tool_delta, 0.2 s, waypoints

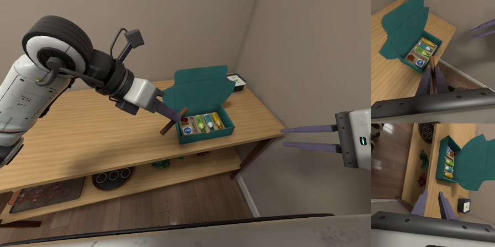R 340 346 230, -42 75 52, -16 -62 76, 34. L -35 275 259, 53 81 26, 72 -27 -64, 15. Base. Head -4 50. Camera 508, 0 77 64, 100 0 0

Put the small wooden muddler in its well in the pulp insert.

R500500500 L517507551517495482495 B500500500
